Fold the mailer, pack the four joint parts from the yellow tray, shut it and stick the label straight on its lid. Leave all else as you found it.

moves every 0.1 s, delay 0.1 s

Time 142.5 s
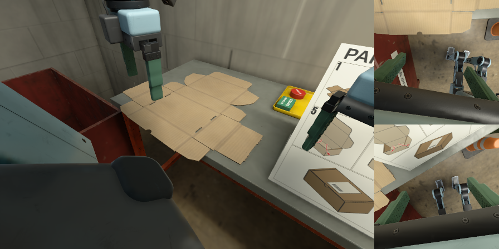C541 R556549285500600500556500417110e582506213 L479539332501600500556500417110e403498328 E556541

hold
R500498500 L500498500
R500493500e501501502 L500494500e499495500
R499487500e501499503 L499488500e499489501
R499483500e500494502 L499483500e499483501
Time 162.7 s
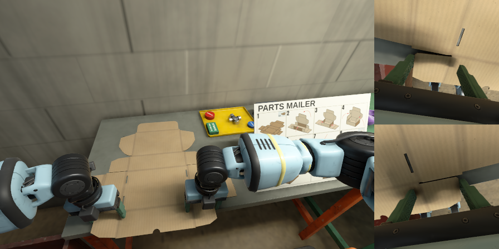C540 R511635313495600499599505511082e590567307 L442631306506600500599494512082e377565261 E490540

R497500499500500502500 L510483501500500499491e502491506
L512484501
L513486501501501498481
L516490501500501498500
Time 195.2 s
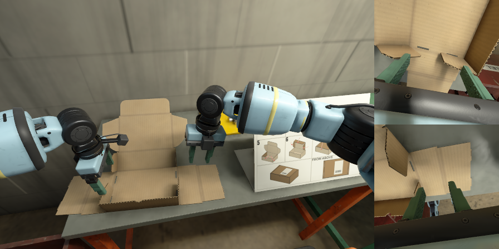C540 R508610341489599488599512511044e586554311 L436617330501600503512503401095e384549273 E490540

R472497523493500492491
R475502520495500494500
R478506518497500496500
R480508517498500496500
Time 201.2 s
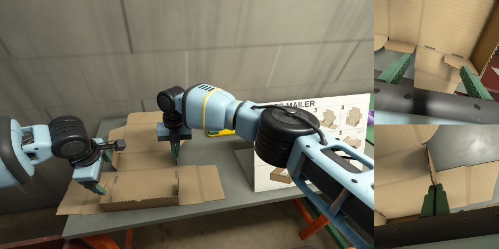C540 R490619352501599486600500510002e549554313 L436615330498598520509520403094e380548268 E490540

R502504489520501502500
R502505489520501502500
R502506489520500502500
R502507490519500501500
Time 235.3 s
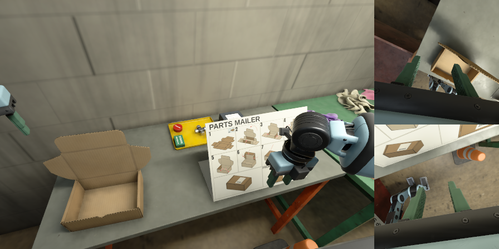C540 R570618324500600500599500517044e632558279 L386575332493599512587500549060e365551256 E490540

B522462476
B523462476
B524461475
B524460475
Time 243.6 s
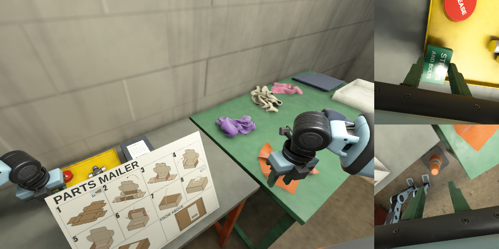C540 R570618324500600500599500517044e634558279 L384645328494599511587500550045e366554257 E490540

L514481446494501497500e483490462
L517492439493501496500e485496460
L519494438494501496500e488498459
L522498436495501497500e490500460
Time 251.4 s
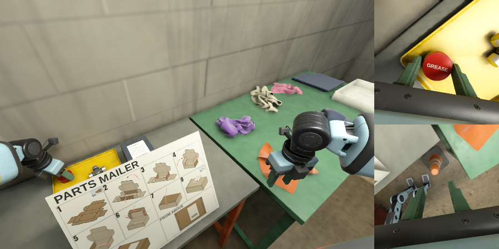C540 R570618324500600500599500517044e634558280 L374654354506598520596500471052e383567275 E490540

hold
L500503498
L500496498499500500490
L500486496499499500500
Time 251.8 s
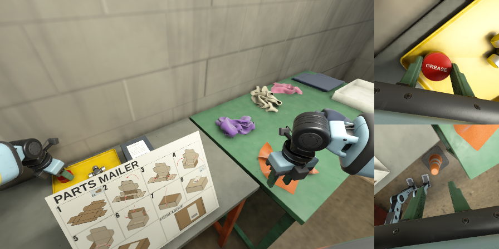C540 R570618324500600500599500517044e634558280 L373654354506598520596500471051e383567275 E490540

L501469490499495500500
L503459478497490500500
L508466464496486499500e471467470
L513479454495483499500e473473466
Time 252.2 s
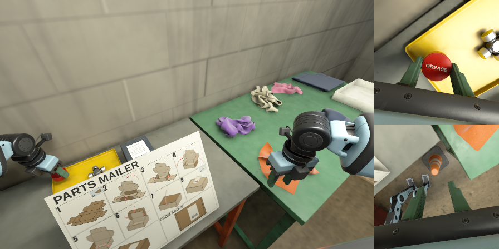C540 R570618324500600500599500517044e634558279 L374643349504598518598500479051e375558268 E490540

L517489445494481499500e475481463
L521496439493479499500e478487462
L523498436493478499500e481491462
L524498435493478499500e484495462
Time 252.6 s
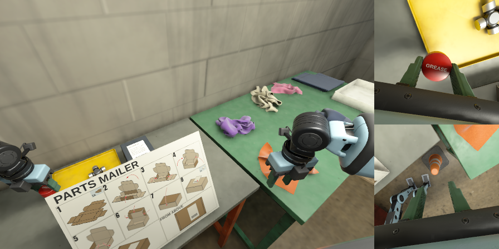C540 R570618324500600500599500517044e634558279 L381637328501599512600498506051e364549253 E490540

L525499435493479499500e487499463
L525498436494480499500e489499463
L525499436495484499500e491500462
L526499437496489499500
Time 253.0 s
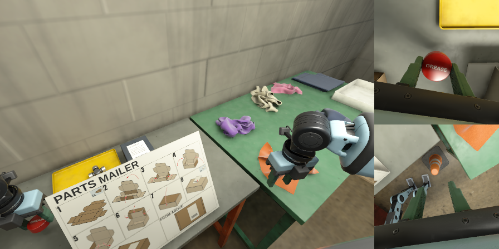C540 R570618324500600500599500517044e634558279 L391636300500600503593499536051e358548237 E490540

L523497438498493499500
L516496440
L497492445498498499500
L476489450497499498500
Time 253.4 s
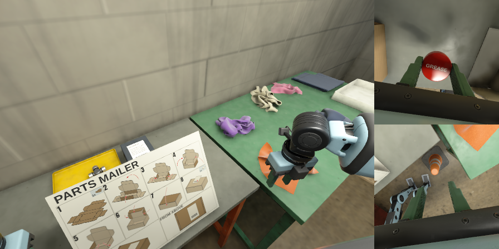C540 R570618324500600500599500517044e634558280 L400635274500600501588500547051e355550218 E490540

L460489457500500499500e516502417
L451491463503500502500e524503421
L444495473506500505500e527503437
L438500482507500505500e524501454
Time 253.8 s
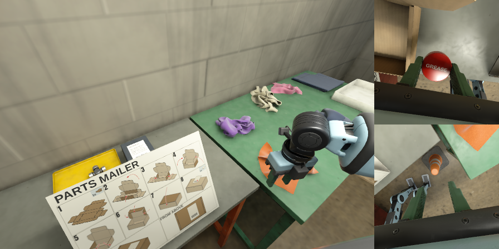C540 R570618324500600500599500517044e634558280 L385631255501600501588499548051e361551185 E490540

L435502489508500505500e519500468
L434503490509500506500e515501478
L445503491508500505500e511503485
L461502494506500504500
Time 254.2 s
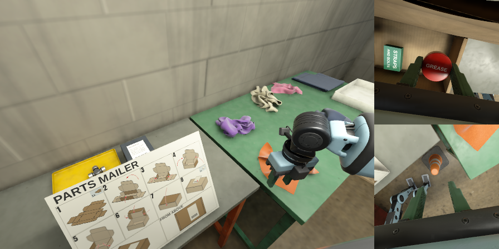C540 R570618324500600500599500517044e634558279 L357631248494599513588499547051e370550169 E490540

L479501497
L492500500
hold
hold
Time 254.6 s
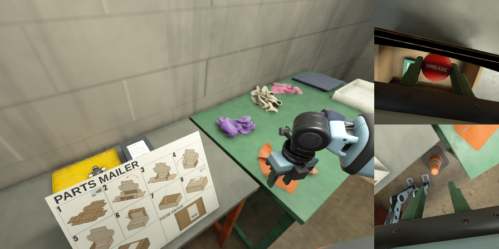C540 R570618324500600500599500517044e634558280 L346631246491598518588500547051e371551167 E490540

hold
hold
L501516501
L500532502e492505512
L500544502e489507517
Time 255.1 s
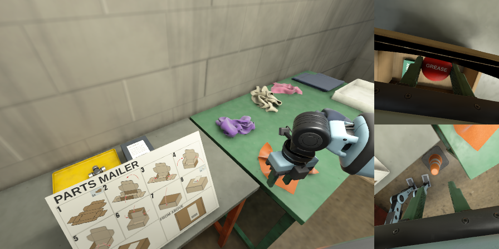C540 R570618324500600500599500517044e634558280 L346634247491598518588500547051e371551168 E490540

L500546501e486502522
L500536500e486495523
L500521499500500500511e490493517
L501509499e495495509
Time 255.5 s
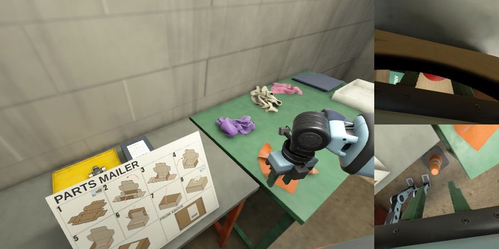C540 R570618324500600500599500517044e634558280 L346652247490598518588500547051e365552177 E490540

hold
L500500500
L500498501
L500492500
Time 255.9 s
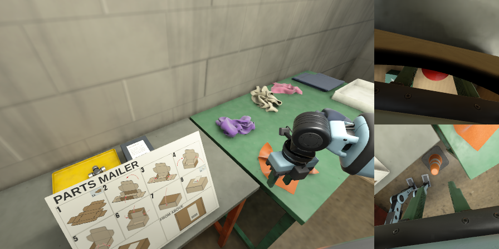C540 R570618324500600500599500517044e634558279 L346654247490598518588500547062e364550179 E490540

L500482500
L500466500
L504454501500500500505e513494477
L517457502498500499500e511496482
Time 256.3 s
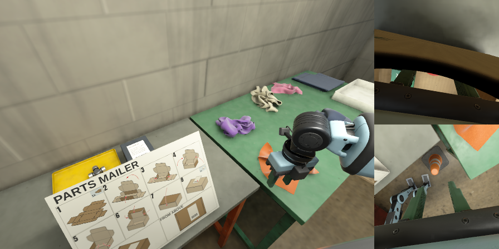C540 R570618324500600500599500517044e634558279 L346646247490598518588500547062e366549175 E490540

L532467505495500497508e504496493
L548481507493500496500e496496507
L560490510492500495508e489499517
L565495511491500495500e484503527
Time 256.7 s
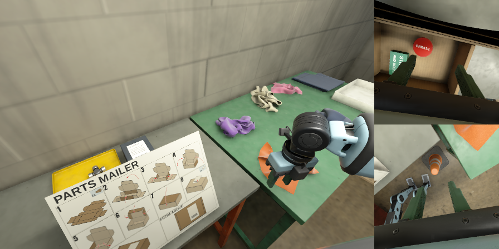C540 R570618324500600500599500517044e634558280 L359631249494599512588500548074e368547171 E490540

L563497514491500495500
L559503522493501496500
L552507532495500497500
L544511540498500498500
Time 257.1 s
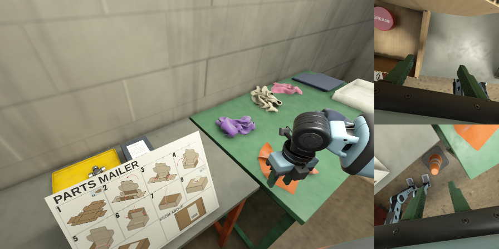C540 R570618324500600500599500517044e634558280 L386630256500600501588500547083e360548188 E490540

L534512545500500500503
L514510551
L495506556501500500500e502499553
L482503559502499500500
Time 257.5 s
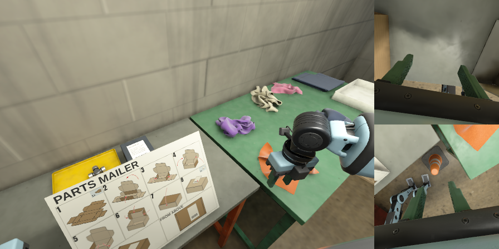C540 R570618324500600500599500517044e634558279 L400635275500600499588501548086e355551219 E490540

L477501561502498501500
L478502561502497501500
L480501563502497501500e512500543
L484501563503497502500e515500545
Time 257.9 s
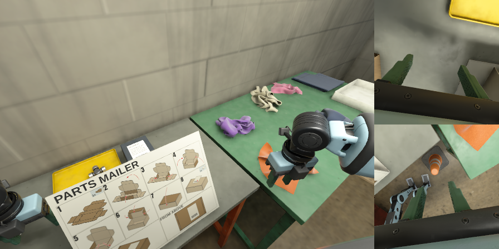C540 R570618324500600500599500517044e634558280 L392636301499600501587500550086e358550238 E490540

L489501564503496502500e519502546
L498501563503495502500e524505547
L508501563504494503500e530506548
L516504560504494503500e535509547
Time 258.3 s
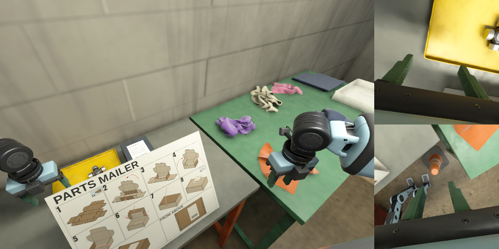C540 R570618324500600500599500517044e634558279 L388636328497600504583500555086e367551258 E490540

L521506556504495503500e538511545
L525511546503496502500
L526515535503497502500
L521515523502497502500
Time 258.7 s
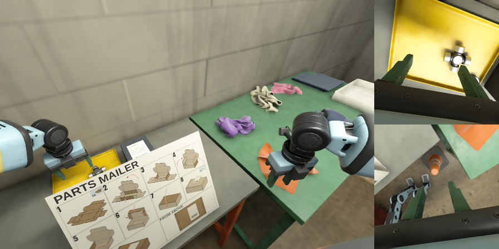C540 R570618324500600500599500517044e634558279 L396639352494599508579500562086e383556277 E490540

L515511513502498501500
L508506505
L502502502
hold
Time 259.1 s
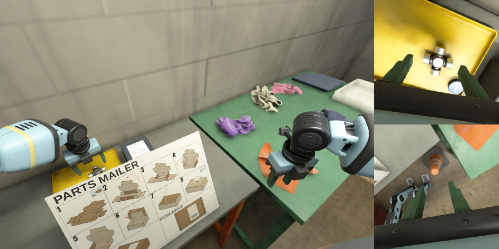C540 R570618324500600500599500517044e634558279 L403643359492599510577500564086e391560283 E490540

hold
L501507499500500500497
L503515499
L503521500500501500500
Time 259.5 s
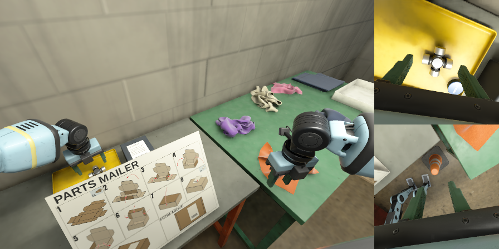C540 R570618324500600500599500517044e634558280 L403644359492599510577500564086e391561284 E490540

L502523500
L501520500
L500514500500500500475
L500507500
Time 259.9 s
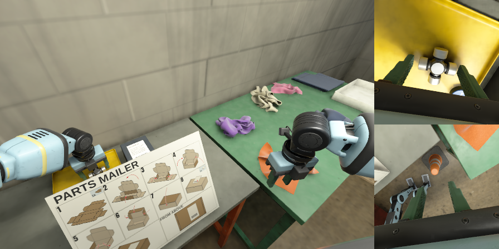C540 R570618324500600500599500517044e634558279 L404654359492599510578500563083e395566284 E490540

hold
hold
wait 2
L500501499
L500494499e497492500
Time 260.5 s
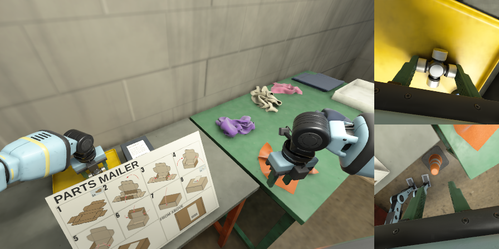C540 R570618324500600500599500517044e634558280 L404655359492599510578500563066e396568285 E490540

L498485498
L490469494
L482461484499501499500
L474464470498503499500
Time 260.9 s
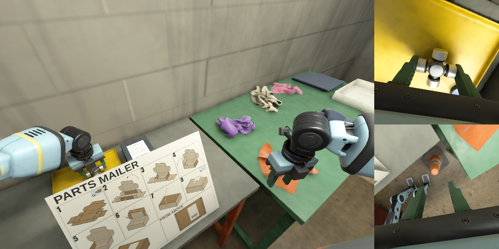C540 R570618324500600500599500517044e634558279 L403649358492599510578500563066e391562283 E490540

L471473457497505498500
L472484447496505498500e458483457
L477491441496505497500e462486453
L486497436496505497500e467490451
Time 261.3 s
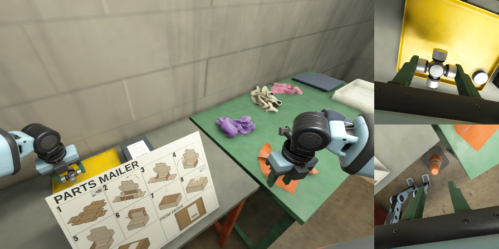C540 R570618324500600500599500517044e634558279 L391637341494600508581500558066e374553268 E490540

L494498436497505498500e472493450
L505499435496505498500e477496452
L514499435496505498500e482497455
L519498434497504498500e486498455
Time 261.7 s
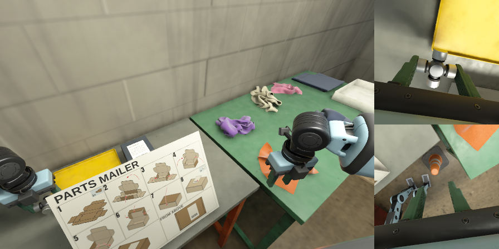C540 R570618324500600500599500517044e634558280 L388636315498600503585500552066e361550248 E490540

L521497436498503498500
L523498437
L523498439
L513495442499501500500
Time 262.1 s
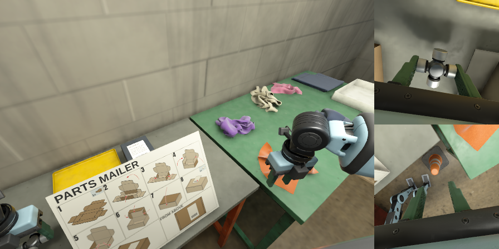C540 R570618324500600500599500517044e634558280 L397636287500600501588500548066e356550229 E490540

L498492446499501499500
L478489450498500498500
L462487454e514495420
L453490458502500501500e524497419
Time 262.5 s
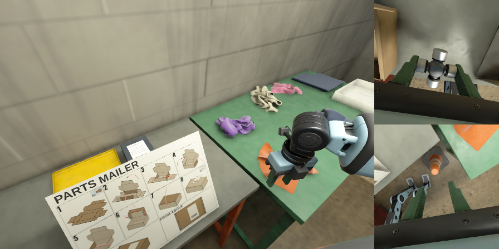C540 R570618324500600500599500517044e634558280 L396633264501600499588499547066e356549204 E490540

L450495460505500504500e531497425
L448500463507500505500e534494437
L448502466507500505500e533493450
L458503473506500504500e526496466
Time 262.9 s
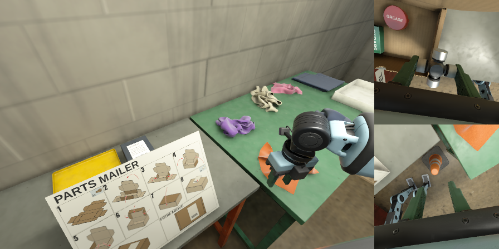C540 R570618324500600500599500517044e634558280 L374630246498600506588499547066e368547171 E490540

L472502482504500503500
L486500492
hold
hold
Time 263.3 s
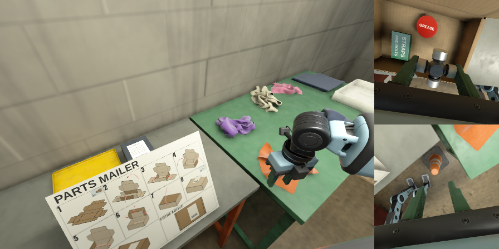C540 R570618324500600500599500517044e634558280 L361631237494599512588500547066e376545161 E490540

hold
hold
hold
L501516499
L501534499
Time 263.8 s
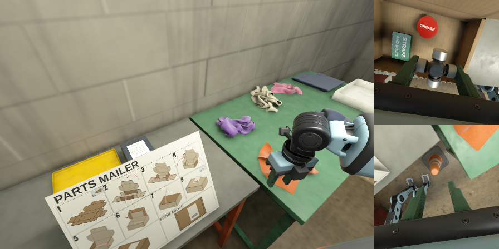C540 R570618324500600500599500517044e634558280 L361631237494599512588500547066e376545161 E490540

L501546499e487512516
L500548500e484510521
L500537500e483501524
L501522499500499500510e487495520
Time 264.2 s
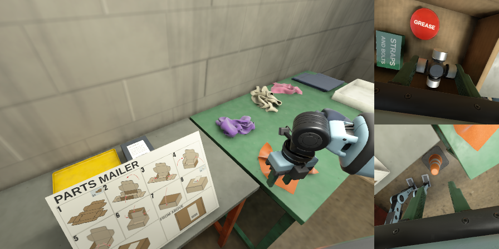C540 R570618324500600500599500517044e634558280 L361649237494599512588500547066e370549169 E490540

L501508500e493496511
L501502499
hold
L500499499
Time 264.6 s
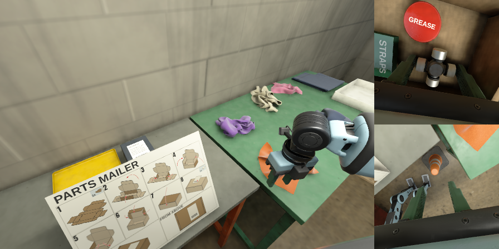C540 R570618324500600500599500517044e634558280 L361655237493599512588500548076e366548174 E490540

L500491500
L500481500
L500465501e513491480
L503452502500501499495e516488478
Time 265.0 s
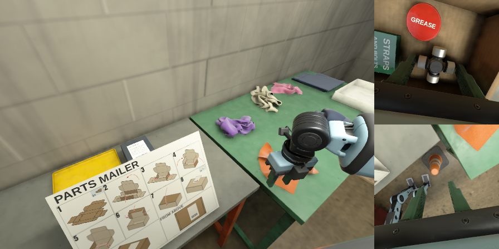C540 R570618324500600500599500517044e634558280 L361651237493599512588500548076e368546172 E490540

L514454509498501499500e509490488
L527464517496500498485e497497505
L541478527493500496500e482505526
L550489534492500496496e471511546
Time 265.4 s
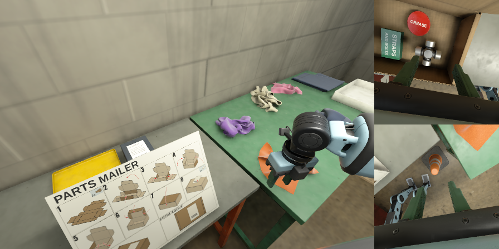C540 R570618324500600500599500517044e634558280 L367633241495599509588500548060e371543167 E490540

L553499539493500496500
L551504541494500496500
L547509543
L540512547501501500500
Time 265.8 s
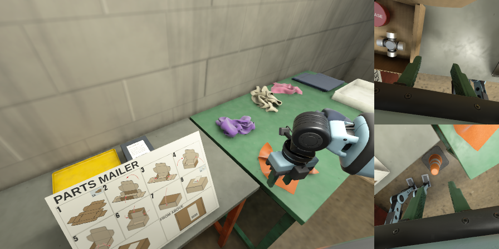C540 R570618324500600500599500517044e634558280 L389631257501600499588500548056e359547192 E490540

L522511551502502501500
L502507555501504500500
L486504559501506499500e503501545
L478503561502509499500e505498540
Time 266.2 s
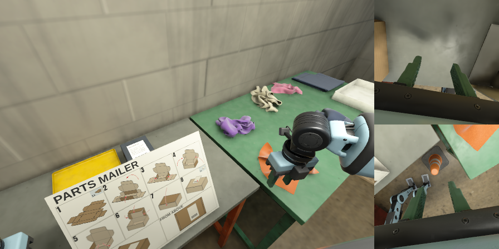C540 R570618324500600500599500517044e634558279 L399635278500600499589500545056e355551222 E490540

L476501563503517500500
L479501564504525500500
L483501564504530499500
L490501563505532499500
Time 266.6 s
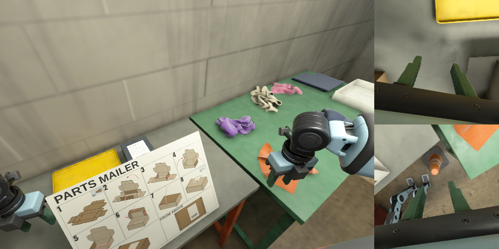C540 R570618324500600500599500517044e634558280 L391636306502600502597498522056e359552240 E490540

L507501557505534499500e519503543
L525501552505536499500e522503544
L539501548506537499500e526506543
L546503545506536499500e530509541
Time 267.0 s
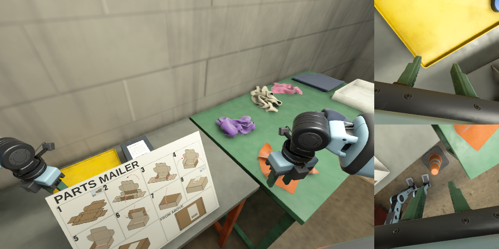C540 R570618324500600500599500517044e634558280 L393636331506600506596496473056e367553259 E490540

L547504542505533499500e533509539
L544509536504529500500e534511536
L540512531504523500500
L535512527503517499500
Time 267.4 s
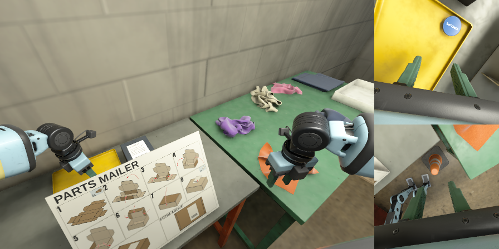C540 R570618324500600500599500517044e634558280 L413639348512599508571498430056e381558276 E490540

L526511519502512499500
L517509512502508500500
L508504506
L502502501500501500500
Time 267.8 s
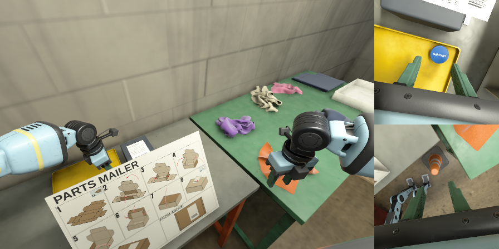C540 R570618324500600500599500517044e634558279 L425643357514599509556500417056e392563284 E490540

L500500500
hold
L500501500500500500497
L502507499
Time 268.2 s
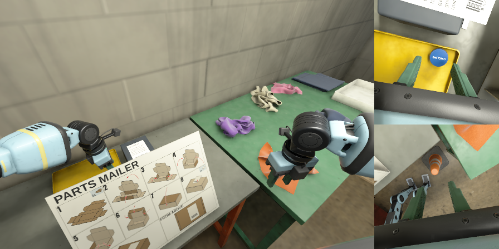C540 R570618324500600500599500517044e634558280 L426644358514599509555499417056e393563284 E490540

L504514498500501500500
L504521498
L503524499500501500500
L501521499
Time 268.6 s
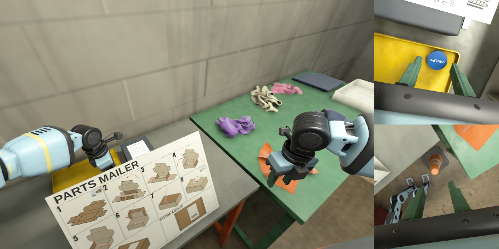C540 R570618324500600500599500517044e634558280 L427649357514599509554499416053e395566284 E490540

L500514500501500500480
L500507500
hold
hold
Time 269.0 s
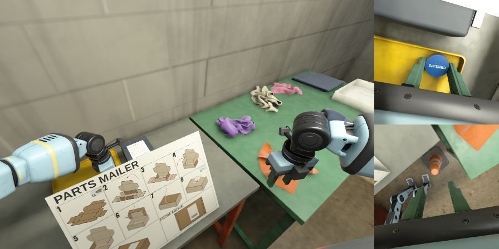C540 R570618324500600500599500517044e634558280 L427655357515598510554500416041e397570285 E490540

hold
hold
L500501499499500500490
L500495499e499493502
L498486498
